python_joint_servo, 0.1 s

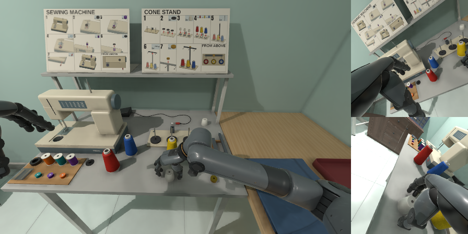R joints 42 48 -52 125 62 -64 3, 469 2 26, -1 -1 -100, 33 94 -1, 64, tips 17 6 123, 27 87 125, 6 87 124, -13 40 67. L joints -9 83 58 127 -87 99 -145, 360 299 319, 6 -4 -100, -100 -7 -5, 96, tips 17 13 122, 29 -106 123, 6 -107 125, -18 -107 121. Torso joints 534. Base. Head -3 34. Camera 139 -5 528, 83 -4 -56, -5 -100 0
right.servo_j([0.733, 0.846, -0.902, 2.178, 1.091, -1.118, 0.061])
right.gripper.move(0.064)
right.move_thumb(0.017, 0.006, 0.123)
right.move_index(0.027, 0.087, 0.125)
right.move_middle(0.006, 0.087, 0.124)
right.move_ring(-0.013, 0.040, 0.067)
left.servo_j([-0.155, 1.456, 1.008, 2.216, -1.518, 1.731, -2.530])
left.gripper.move(0.096)
left.move_thumb(0.017, 0.013, 0.122)
left.move_index(0.029, -0.106, 0.123)
left.move_middle(0.006, -0.107, 0.125)
left.move_ring(-0.018, -0.107, 0.121)
torso.move(0.534)
base.move(0.000, 0.000, 0.000)
head.move(-0.054, 0.593)

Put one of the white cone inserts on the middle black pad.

right.gripper.move(0.051)
right.move_thumb(0.017, 0.015, 0.123)
right.move_index(0.026, 0.078, 0.125)
right.move_middle(0.006, 0.079, 0.124)
